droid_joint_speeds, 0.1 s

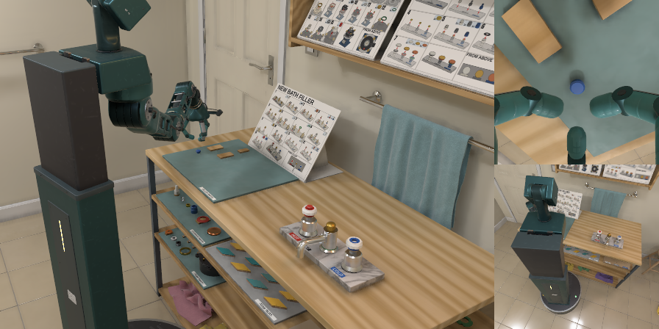R joints -34 54 56 -15 -73 -158, 606 329 71, 0 0 -100, -98 -21 0, 28, tips 0 -22 136, 19 11 136, -20 11 137. Torso joints 558. Base. Camera -702 -1205 899, 65 63 -42, 70 -72 1

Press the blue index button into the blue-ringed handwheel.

[0.00, -0.10, -0.27, -0.03, 0.36, 0.10, 0.81, 0.000, 0.000, 0.000, 0.000, 0.000, 0.000, 0.000, 0.000, 0.000, 0.000, 0.000, 0.000, 0.00]
